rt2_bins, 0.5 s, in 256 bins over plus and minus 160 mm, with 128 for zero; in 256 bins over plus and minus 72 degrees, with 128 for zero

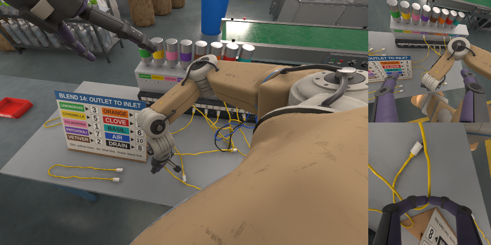R 310 -167 75, 12 0 -99, -6 100 0, 0, tips 0 -10 131, 0 6 132. L 365 -165 555, 11 -57 -82, -83 -51 25, 126, tips 0 75 146, 0 -74 147. Base. Head -45 52. Camera 69 -54 702, 43 -43 -79, -71 -71 0

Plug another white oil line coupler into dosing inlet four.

0 140 179 118 128 127 156 255 128 128 128 128 128 128 128 128 128 128 128 128 0 128 128 128 128 128 128 128 128 128 128 128
